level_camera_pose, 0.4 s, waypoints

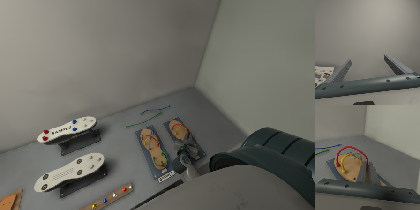R 209 721 381, 37 42 83, 92 0 -40, 10. L -625 247 29, -37 7 93, 88 -28 37, 128. Base. Head -27 49. Camera 1602, 0 75 66, 100 0 0
R552680345537542583592500460010 L344562257463507593588472537128 B500500500 E500500

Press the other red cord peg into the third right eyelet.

R552685345536542583592500460000
